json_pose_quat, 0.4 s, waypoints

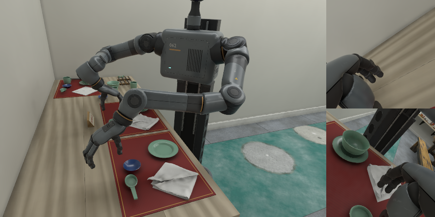R 330 -299 878, -1 0 -100, -71 70 0, 71, tips 17 3 124, 28 91 125, 6 91 125, -17 91 121. L 650 -72 878, -1 0 -100, -82 57 0, 82, tips 17 2 123, 28 -95 125, 6 -96 125, -17 -96 121. Base. Camera 1070 329 1319, -82 -38 -42, -44 90 5
{"right": {"position": [0.330, -0.299, 0.878], "rotation": [0.003, 0.387, -0.922, 0.001], "gripper": 0.071, "thumb": [0.017, 0.003, 0.124], "index": [0.028, 0.091, 0.125], "middle": [0.006, 0.091, 0.125], "ring": [-0.017, 0.091, 0.121]}, "left": {"position": [0.650, -0.072, 0.878], "rotation": [0.004, 0.461, -0.887, 0.000], "gripper": 0.082, "thumb": [0.017, 0.002, 0.123], "index": [0.028, -0.095, 0.125], "middle": [0.006, -0.096, 0.125], "ring": [-0.017, -0.096, 0.121]}, "base": [0.000, 0.000, 0.000]}

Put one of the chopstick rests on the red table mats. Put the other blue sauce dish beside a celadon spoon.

{"right": {"thumb": [0.017, 0.003, 0.123], "index": [0.028, 0.090, 0.125]}, "left": {"position": [0.650, -0.073, 0.878], "index": [0.028, -0.096, 0.125]}, "base": [-0.008, 0.000, -0.070]}
